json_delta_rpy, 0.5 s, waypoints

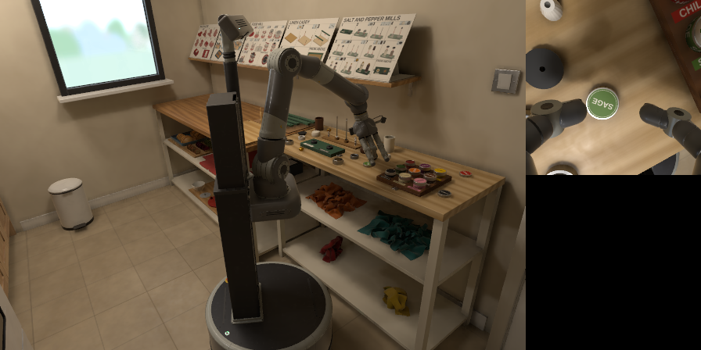R 526 197 58, 26 -7 -96, -1 -100 7, 53, tips 0 -39 162, 30 122 159, 0 37 164, -30 125 157. Base. Camera 3 -1243 675, 2 91 -42, 100 -5 -8

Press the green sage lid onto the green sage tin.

{"arm": {"position": {"x": -3.7, "y": 11.6, "z": -18.2}, "rotation": {"roll": 0.3, "pitch": 0.1, "yaw": 0.1}, "thumb": {"thumb_x": 0.0, "thumb_y": 0.2, "thumb_z": -0.6}, "index": {"index_x": 0.0, "index_y": 3.2, "index_z": -3.2}, "middle": {"middle_x": 0.0, "middle_y": -0.2, "middle_z": 0.0}, "ring": {"ring_x": 0.0, "ring_y": 0.8, "ring_z": -0.2}}}
